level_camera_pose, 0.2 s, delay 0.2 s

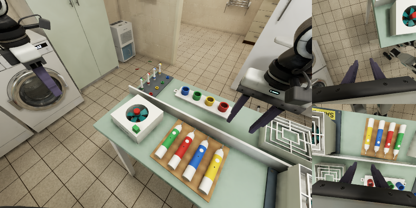R 267 344 222, -1 100 0, -81 -1 59, 55. L -373 319 352, 0 100 0, 77 0 -64, 45. Base. Camera 1322, 0 75 66, 100 0 0
R567586305499600500419499559055 L407580338500600500577500436045 B500500500

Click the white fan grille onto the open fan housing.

R593586304500600500417500556055
